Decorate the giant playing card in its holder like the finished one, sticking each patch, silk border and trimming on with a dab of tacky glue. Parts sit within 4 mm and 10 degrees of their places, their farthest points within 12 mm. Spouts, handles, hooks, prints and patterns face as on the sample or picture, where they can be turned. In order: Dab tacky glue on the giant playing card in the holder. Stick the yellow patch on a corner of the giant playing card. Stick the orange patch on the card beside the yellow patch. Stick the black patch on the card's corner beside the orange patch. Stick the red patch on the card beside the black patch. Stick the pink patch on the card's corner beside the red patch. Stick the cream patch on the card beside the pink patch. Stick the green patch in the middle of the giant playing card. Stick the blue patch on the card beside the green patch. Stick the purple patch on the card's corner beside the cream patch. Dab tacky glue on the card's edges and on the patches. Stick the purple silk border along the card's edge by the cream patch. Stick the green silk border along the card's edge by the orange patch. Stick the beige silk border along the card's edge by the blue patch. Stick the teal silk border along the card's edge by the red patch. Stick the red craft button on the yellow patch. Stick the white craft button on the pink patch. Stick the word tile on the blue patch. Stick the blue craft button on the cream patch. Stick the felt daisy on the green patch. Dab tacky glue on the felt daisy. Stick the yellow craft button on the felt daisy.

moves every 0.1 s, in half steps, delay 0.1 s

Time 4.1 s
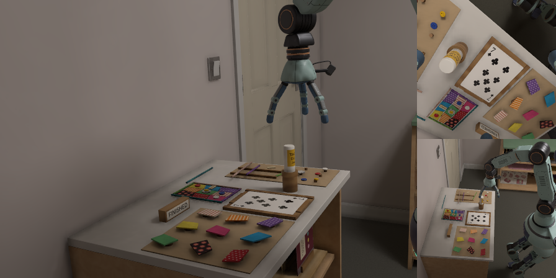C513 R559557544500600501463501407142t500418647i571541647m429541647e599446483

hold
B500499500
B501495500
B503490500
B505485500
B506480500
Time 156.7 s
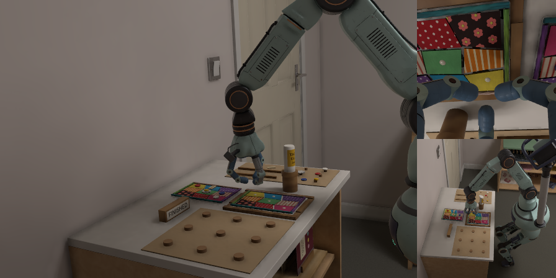C513 R525603551511599510452496587021t500481633i516509632m484509633e580480533

R494506560489432492500
R494526546493448495500
R496548532494464497500
R498546514498482498500
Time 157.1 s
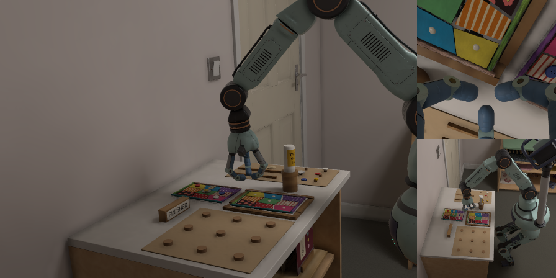C513 R523605563512599508417505555021t500482633i516509632m484509633e577483539

R501534504
R504518497
R506506497
R506500497
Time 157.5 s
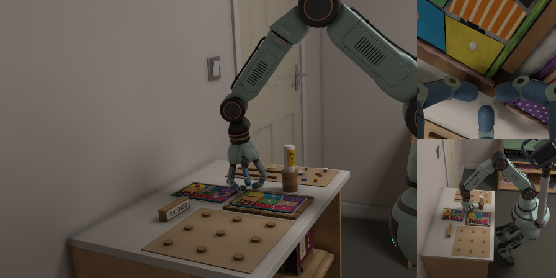C513 R524613565512599508413507549021t500482633i516509632m484509633e573487541

R506500497
R506500497
R506500497
hold
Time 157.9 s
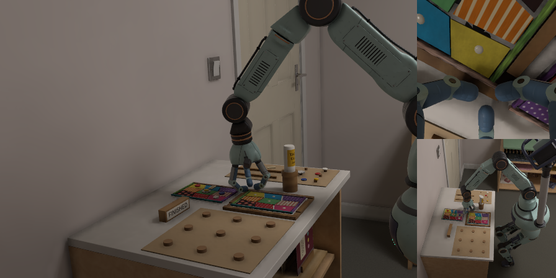C513 R525613564512599508413507549021t500482633i516509632m484509633e574486540

hold
hold
R498486498t500499500i501501500m499501500
R500468502
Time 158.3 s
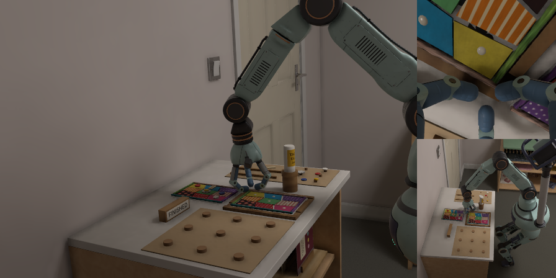C513 R525612564512599508413507549021t500481633i516509632m484509633e574486540

R508446519498498502500
R519436541498496502500t500499500
R537456571497492504500
R552484600496488503500
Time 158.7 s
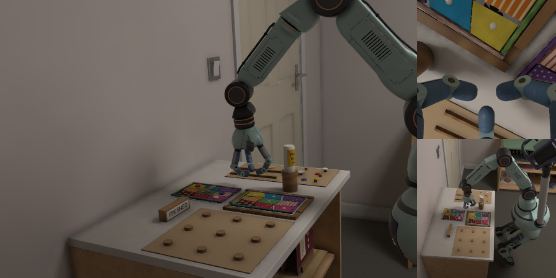C513 R529601573510599507411506546023t500480633i517510633m483510633e582480542

R565500605496488503500
R574502596495488505500
R595502577497486506500
R608502552497486506500
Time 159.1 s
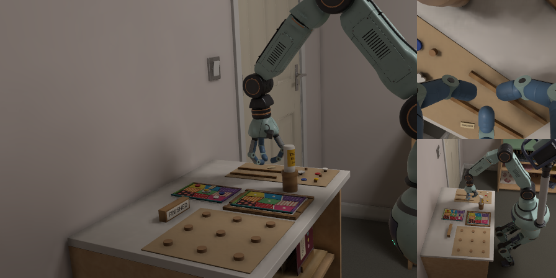C513 R546601593506600503407504537024t500480633i517510633m483510633e590478549

R618502524497486504500
R623502504497488504500
R616504491497488504500
R604508489497490504500
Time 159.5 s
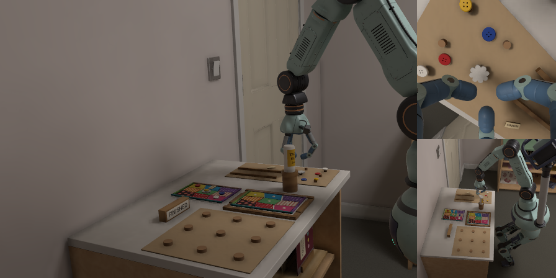C513 R569601596502600502404501529024t500480633i517510633m483510633e598473548

R570522491498492502500
R535532495
R512524498
R502510500
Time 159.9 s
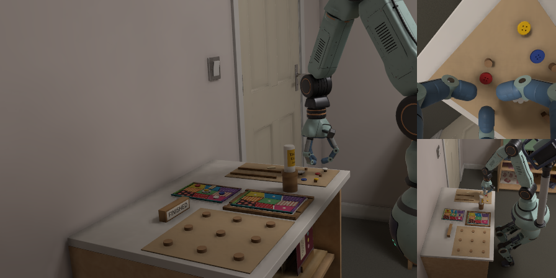C513 R582606594500600500403500524024t500480633i517510633m483510633e603472549

hold
hold
R498508500500508500500
R498518500500516500500
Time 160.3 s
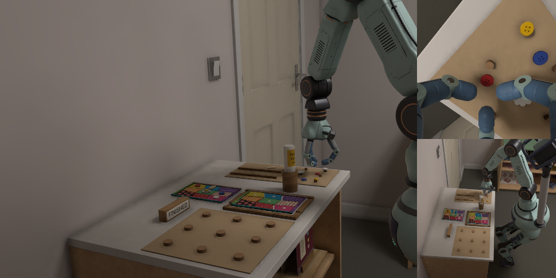C513 R582607594500600500404500527024t500480633i517510633m483510633e602472550

R500528498500520500500
R500532498500520500500
R500530498500512500500
R500524500
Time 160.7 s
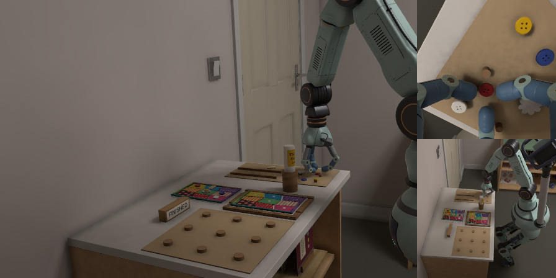C513 R582614594501600500408500538024t500480633i517510633m483510633e599475554

R500514500500502500500
hold
hold
Rt500505500i496498500m504498500
hold
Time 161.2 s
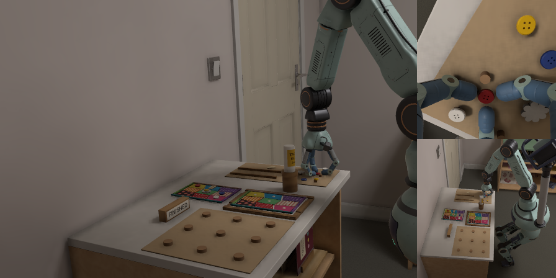C513 R581615594500600500408500539023t500480632i517510632m483510632e599476555

Rm504498500
Rt500504500i496498500m504498500
Ri496498501m504498501
Rt500499500i500499500m500499500
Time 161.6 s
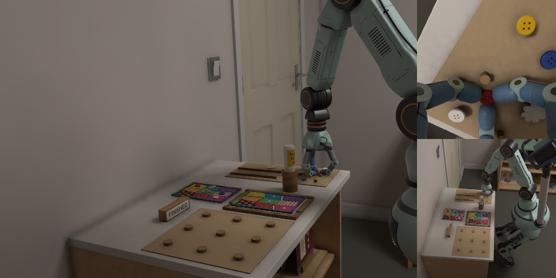C513 R581615594500600500408500539013t500486632i513508633m487508633e599476555

Rt500500499i498499498m502499498
hold
hold
hold
R500486500
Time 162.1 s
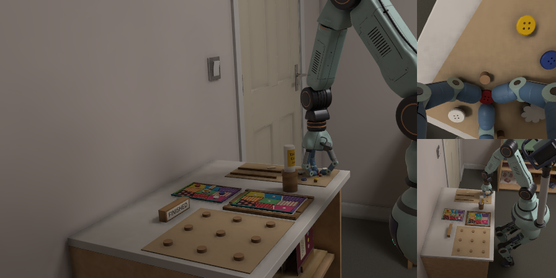C513 R581615594500600500408500539013t500485632i513508632m488507632e598476555

R498468500
R488442500500498500500i499499500
R470426500500494500500
R431440503500490500500
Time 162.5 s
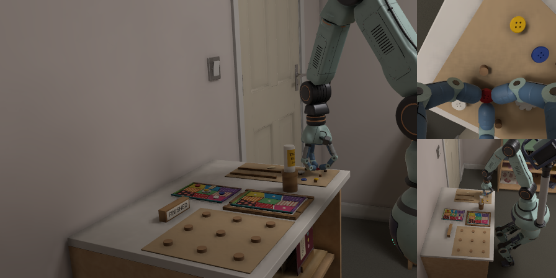C513 R580609594500600500408500539012t500485632i512508631m488507631e601473551

R394470506500486500500t500501500i498499499m501499500
R376492506500484500500
R375500498500484500500
R380502478500482502500t500502499m502499499
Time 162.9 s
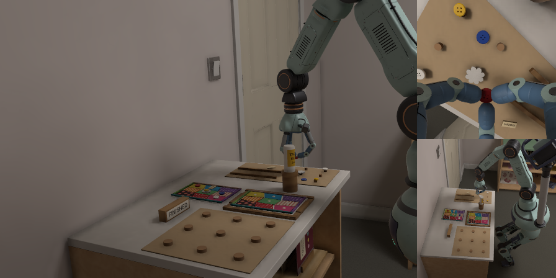C513 R557600595501600501404501529012t500485632i512507632m488507632e594475549

R391502455500480502500
R411502428500480502500i498498499
R430502404500480502500
R454500387498480502500
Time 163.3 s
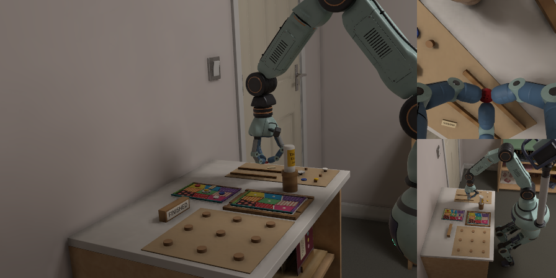C513 R535601583501600501401501515012t500485632i512507632m488507632e587478545

R467502379498482502500
R477514384500484502500
R481528397500486500500
R487544432498492500500
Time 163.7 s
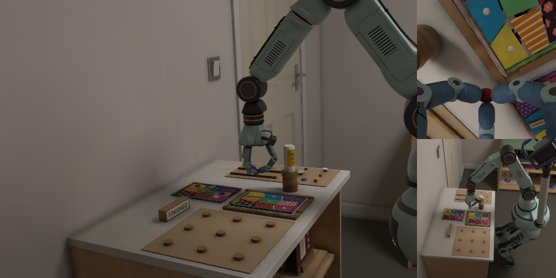C513 R528603558500600501400500501012t500485632i512507632m488507632e585477536

R494552469
R499544492498498502500
R500528498
hold
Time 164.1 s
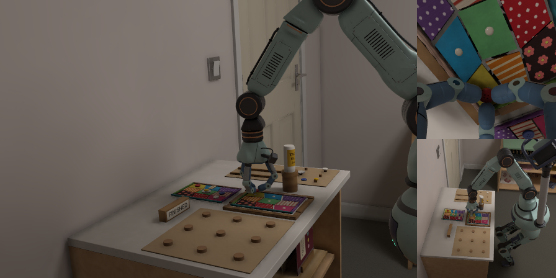C513 R527611551500600501400500499012t500485632i512507632m488507632e580480536

R502504500
hold
R500500500
hold
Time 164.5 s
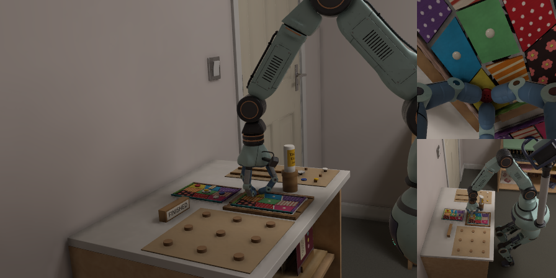C513 R527613551500600500400500498012t500485632i512507632m488507632e579481537

R498500502500504500500
R497500504500506500500
hold
hold
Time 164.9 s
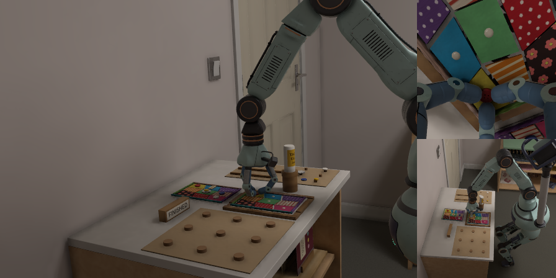C513 R527613552500600500400500501012t500485632i512507632m488507632e579481537

hold
Rt500501500i499499499m501499500
Rt500499500i499500500m501500500
Rt500498500i502501500m498501500
Rt500496500i503502500m497502500
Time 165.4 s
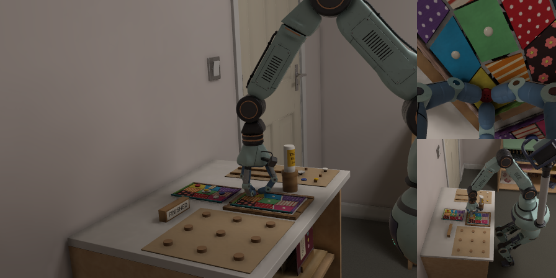C513 R527613552500600500400500501013t500485632i512507632m489507632e579481537

Ri504502500m496502500
hold
Rm498501500
hold
hold
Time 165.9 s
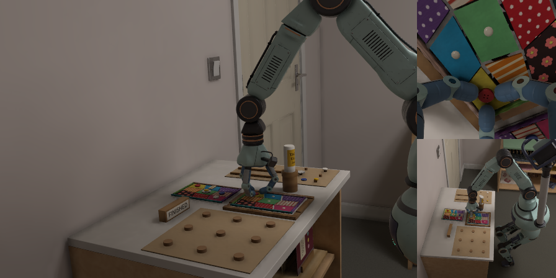C513 R527613552500600500400500501021t500481632i516509632m484509632e579481537

hold
R500486500t500499500i501501500m498501500
R500470502
R502450516500504500500
R505438539500510500500
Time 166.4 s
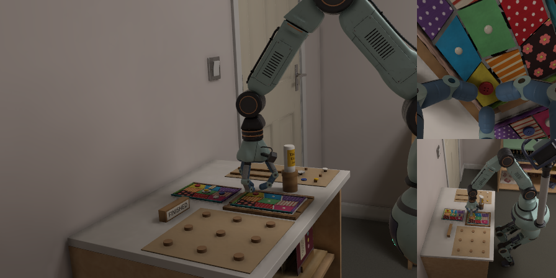C513 R527607553500600500400500502023t500481632i517510632m483510632e583478536

R509454572500516500500
R515480599500522498500
R526494610500528498500
R541500606500528500500
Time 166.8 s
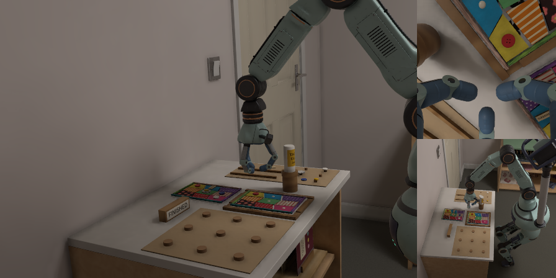C513 R530600572500600500402500518024t500481632i517510632m483510632e586477542

R560500597500528500500
R575500589502528500500
R585500578502528500500
R592502570502528498500
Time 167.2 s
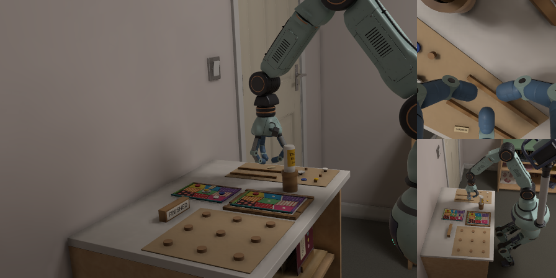C513 R546600592499600500408500538024t500481632i517510632m483510632e592477549

R597502559502528498500
R605502544500528498500
R610500524500528498500
R612500507502526498500
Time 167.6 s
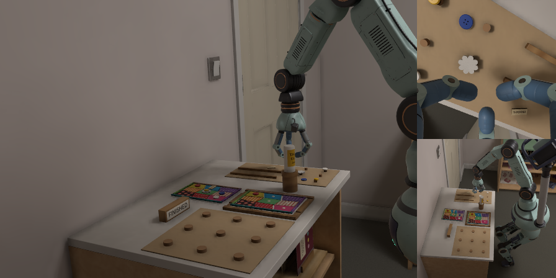C513 R568601602500600500418500557024t500481632i517510632m483510632e599474551

R606502494502524498500
R594508488500522498500
R562522490500516498500
R529530496
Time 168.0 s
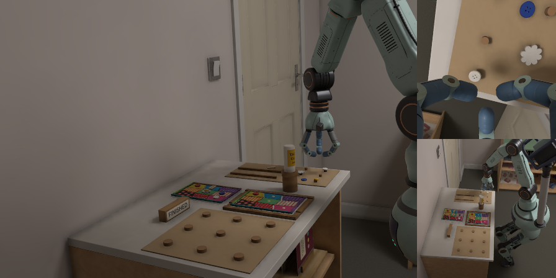C513 R587602600500600500427500568024t500481632i517510632m483510632e605471549

R510522499
hold
hold
hold
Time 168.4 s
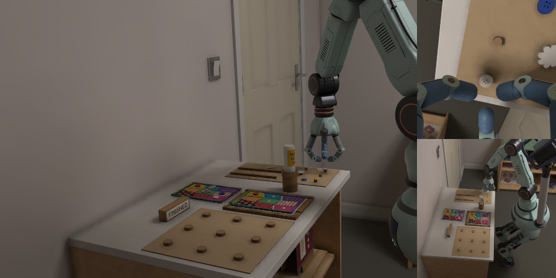C513 R589605600501600501428500569024t500481632i517510632m483510632e605472551

R500518498500504500500
R500534498500506500500
R500538498500506500500
R498530500
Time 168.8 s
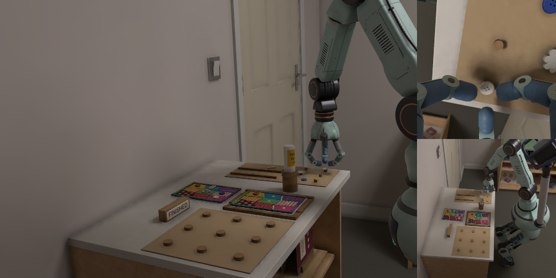C513 R589611600501600501430500572024t500481632i517510632m483510632e603474555

R500516500
R500506500
hold
hold
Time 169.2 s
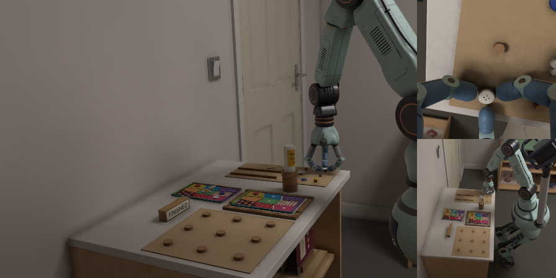C513 R589613600501600501430500572024t500481632i517510632m483510632e602475557

Rt500505500i496497500m504498500
hold
Rm504498500
Rt500504500i496498500m504497500
Ri496498500m504497500
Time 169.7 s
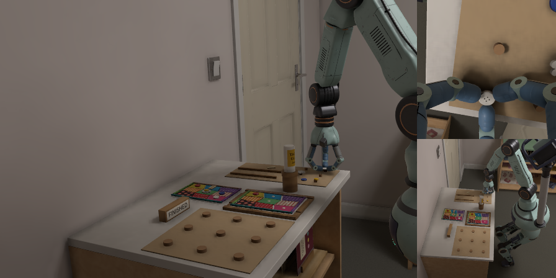C513 R589613600501600501430500572015t500485632i514508633m486509632e602475557

Rt500499500i499500500m500499500
R500500500t500500499i498499498m502499498
hold
hold
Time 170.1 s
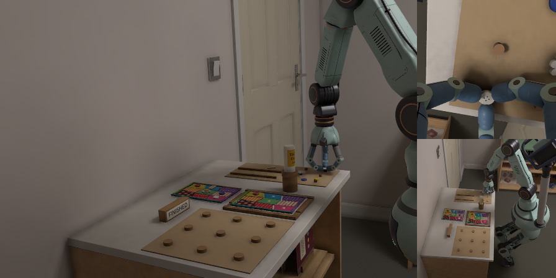C513 R589613600501600501430500572013t500485632i513507632m487507632e602475557

hold
R500486500
R498468498
R495440491i499499500
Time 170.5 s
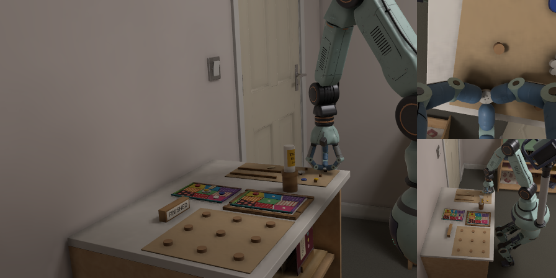C513 R589611599501600501431500572012t500486632i512507632m487507632e603473554

R488420480500498500500t500502499
R475408458
R462406438498498500500m501499500
R456410424498498500500
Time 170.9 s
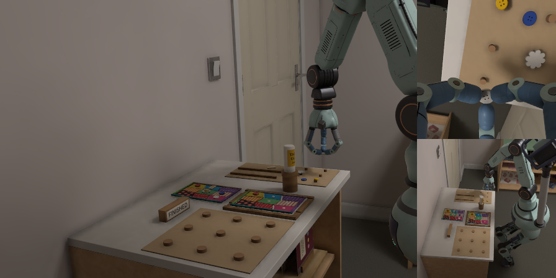C513 R585593593500600501430499571012t500486632i512507632m488508632e611466536

R452418419498496500500i498498499
R447432412m502498499
R442450404498498500500
R439470397498496500500
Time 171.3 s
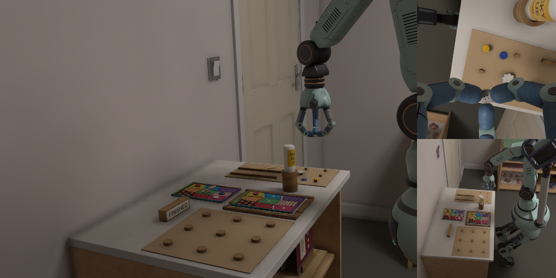C513 R574577575501600501428499570012t500486632i512507632m487508632e622462521

R435488393
R433506392498498502500
R435522395498498502500
R439542399496496501500
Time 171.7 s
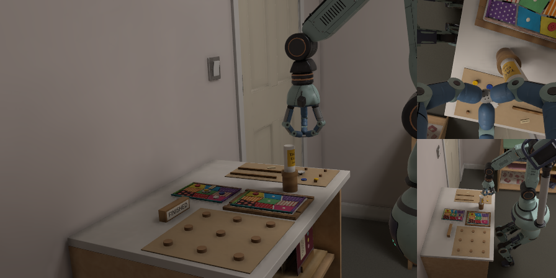C513 R560575552501600502427499568012t500486632i512506632m487507632e624462523

R442560406
R445578412498498502500
R452588421498496502500
R459596430
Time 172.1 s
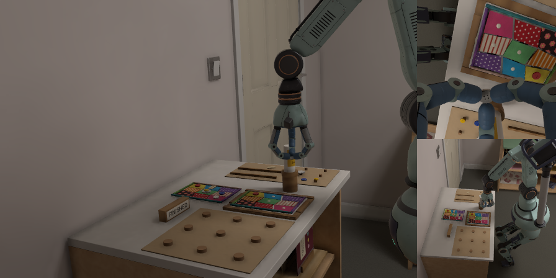C513 R548588533500600501425499567012t500486632i512506632m487507632e608465527

R465598443498498502500
R478586465
R490568483
R499548494
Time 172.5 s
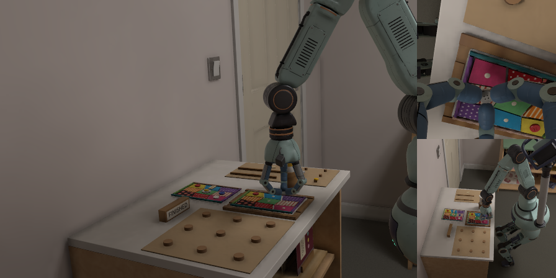C513 R542607523500600500424500566012t500486632i512506632m487507632e590472526

R500530498
R500514500
hold
hold
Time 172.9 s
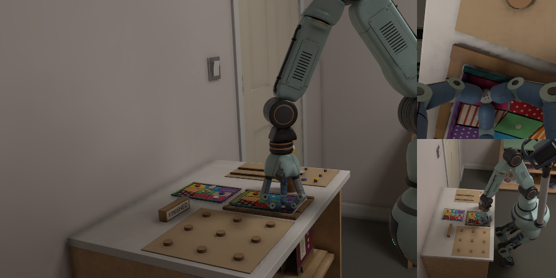C513 R542613522500600500424500566012t500486632i512506632m487507632e586474526

Rt500501500m501498499
Ri499500500m500499500
Rt500499500i501501500m499501500
Rt500497500i503502500m497502500
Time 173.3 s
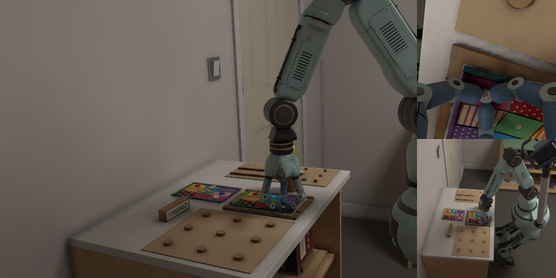C513 R542612522500600500424500566012t500486632i512506633m487507632e586474526

Rt500495500i505503500m496503500
hold
Rt500497500i503502500
hold
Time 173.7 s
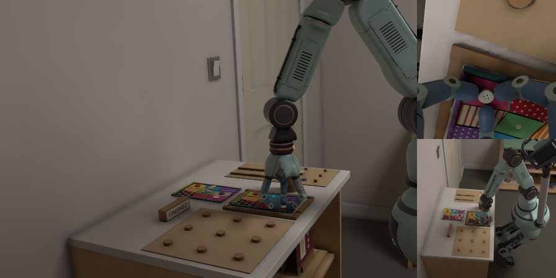C513 R542613522500600500424500566023t500480632i517510633m483510632e586474526

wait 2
R500486500
R499468504
R493448521500502500500
R484438544500504500500
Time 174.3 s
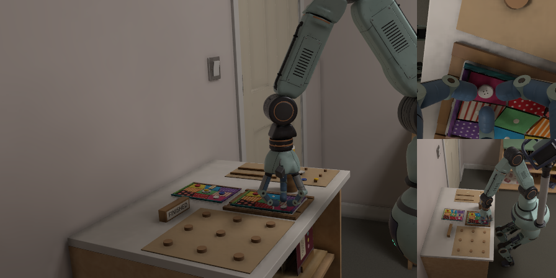C513 R542608523499600500424500566023t500480632i517510633m483510632e592472526

R473456579500508500500
R466482606500510498500
R468498621500510498500
R478502624502512500500
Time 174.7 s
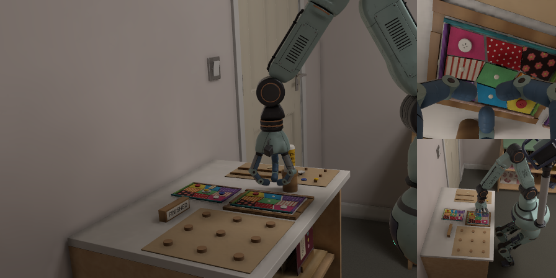C513 R536600542500600499429500570023t500480632i517510633m483510632e592472532

R490504626502512500500
R498506627502512500500
R502506625502510500500
R503504628502512500500
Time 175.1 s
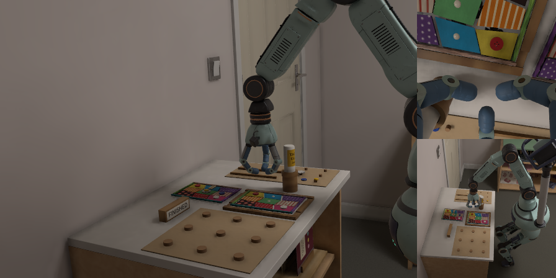C513 R534601569500600499435500576023t500480632i517510633m483510632e588476542

R510504626502512500500
R514506627502512500500
R524504624502510498500
R535504620502510498500
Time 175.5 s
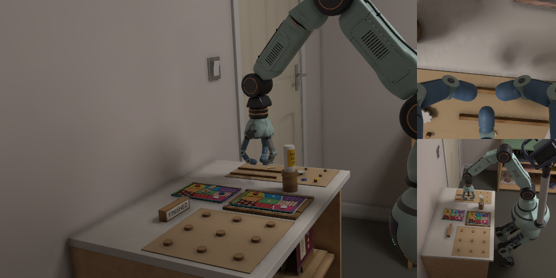C513 R536602596500600499442500581023t500480632i517510633m483510632e586482554

R542504610502510500500
R540506596502510500500
R530520564
R516532532502504500500
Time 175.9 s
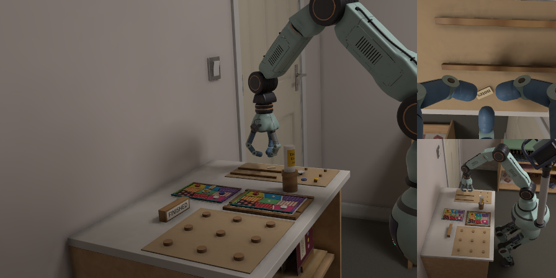C513 R545603618500600500448500585023t500480632i517510633m483510632e587488564

R505524511
hold
hold
hold
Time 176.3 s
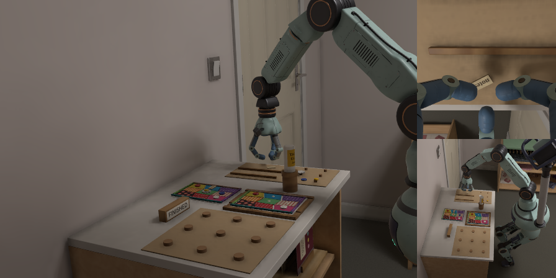C513 R546607621500600500449500586023t500480632i517510633m483510632e586489566

R500520500
R502540500
R502542500
R500532500
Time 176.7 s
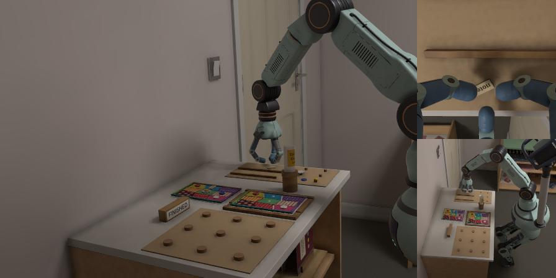C513 R546612621500600500449500586023t500480632i517510633m483510632e584492568

R500520498
hold
R500502500
Rm499500501
